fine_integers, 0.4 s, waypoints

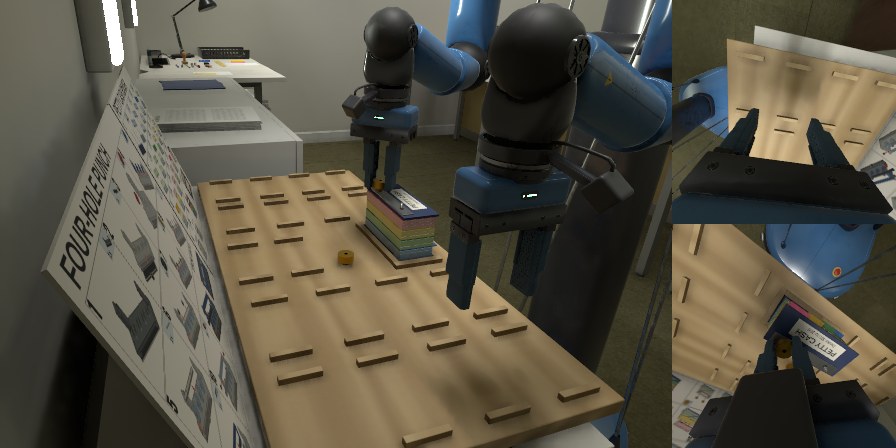R 337 -38 116, 0 0 -100, -70 71 0, 24. L 369 301 120, 0 0 -100, 100 0 0, 68. Base. Camera 667 635 372, -32 -85 -41, -94 34 3
33728,-3849,11639,-11869,29080,8,2381,36905,30056,12033,-22184,-22218,55,6807,0,0,0

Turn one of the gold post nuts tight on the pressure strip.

33725,-3847,11634,-11907,29079,32,3881,36919,29992,12038,-22194,-22273,-19,6807,37,15,0
